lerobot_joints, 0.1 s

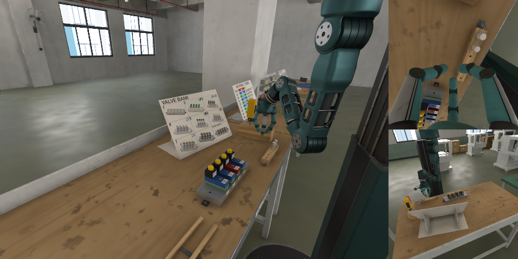R joints 64 -2 137 23 -101 156, 245 -239 122, 1 2 -100, -88 48 0, 26, tips 0 -22 152, 18 10 152, -18 11 152. Torso joints 750. Base. Camera 259 717 493, 31 -87 -38, -94 -34 1
{"j1.pos": 64.0, "j2.pos": -2.0, "j3.pos": 137.3, "j4.pos": 22.9, "j5.pos": -100.6, "j6.pos": 156.3, "grip.pos": 18, "thumb_x.pos": 0.0, "thumb_y.pos": -21.8, "thumb_z.pos": 152.1, "index_x.pos": 18.2, "index_y.pos": 10.5, "index_z.pos": 152.0, "middle_x.pos": -18.4, "middle_y.pos": 10.6, "middle_z.pos": 152.2, "t1.pos": 749.7, "forward.pos": 0.0, "left.pos": 0.0, "turn_left.pos": 0.0}

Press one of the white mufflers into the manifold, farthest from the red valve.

{"j1.pos": 73.0, "j2.pos": -4.2, "j3.pos": 134.5, "j4.pos": 21.2, "j5.pos": -96.0, "j6.pos": 154.6, "grip.pos": 18, "thumb_x.pos": 0.0, "thumb_y.pos": -21.6, "thumb_z.pos": 152.2, "index_x.pos": 17.8, "index_y.pos": 10.1, "index_z.pos": 151.8, "middle_x.pos": -17.7, "middle_y.pos": 10.6, "middle_z.pos": 151.6, "t1.pos": 749.7, "forward.pos": -0.1, "left.pos": 0.0, "turn_left.pos": 0.0}
